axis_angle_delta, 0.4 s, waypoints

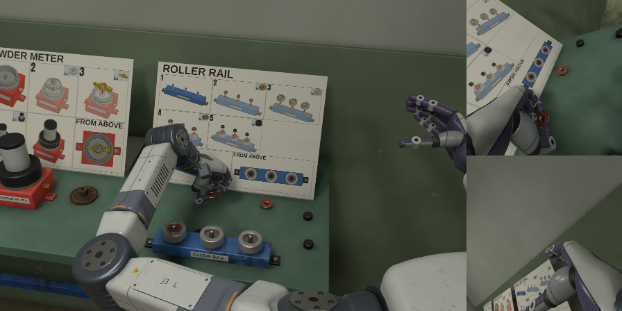R 499 -32 1179, 38 92 4, 87 -38 31, 96, tips 15 -12 123, 21 106 124, 4 106 125, -13 107 122, -28 104 102. L 613 346 900, 1 0 -100, -61 79 0, 14, tips 18 -26 107, 18 -66 108, 6 -44 69, -10 -40 61, -21 -40 55. Base. Camera -279 346 1640, 82 -4 -57, -4 -100 2

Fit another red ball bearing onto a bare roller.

right position: -0.1 0.0 0.0
left position: -7.8 -3.5 4.4; rotation: 0.00 0.00 -1.00 12.0; gripper: 0.0; thumb: 0.0 -0.4 -0.2; index: 0.1 0.8 -0.3; middle: 0.0 0.0 -0.5; ring: 0.0 -0.1 -0.5; little: 0.0 0.0 -0.3
base: 0.0 0.0 0.0
